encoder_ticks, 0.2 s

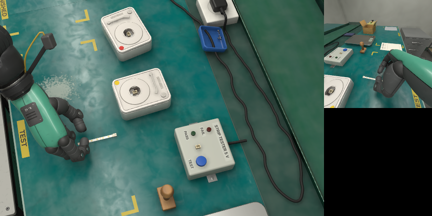R joints 24 -9 104 -27 -60 87, 517 -264 792, 50 2 -86, -8 -100 -6, 2, tips 24 42 133, 27 75 135, 9 54 93. Camera 549 -668 1656, 15 44 -89, 96 -27 3
2326,1942,3237,1746,1364,3038,2,24,42,133,27,75,135,9,54,93

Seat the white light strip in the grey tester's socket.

2324,1947,3209,1738,1384,3052,2,24,42,133,27,75,136,9,54,93
